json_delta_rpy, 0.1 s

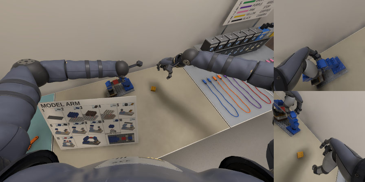R 595 -147 160, 0 0 -100, 80 60 0, 45, tips 14 5 122, 15 88 122, 6 44 74, -10 40 66, -21 39 60. L 577 113 124, 1 -1 -100, -90 -43 0, 25, tips 16 -26 124, 23 -66 125, 6 -66 125, -10 -43 56, -22 -42 51. Base. Head 2 57. Camera 116 1 692, 54 2 -84, 3 -100 0

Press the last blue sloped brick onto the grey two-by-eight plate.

{"left": {"position": {"x": -0.1, "y": 0.0, "z": -0.5}, "grip": 0.10}}
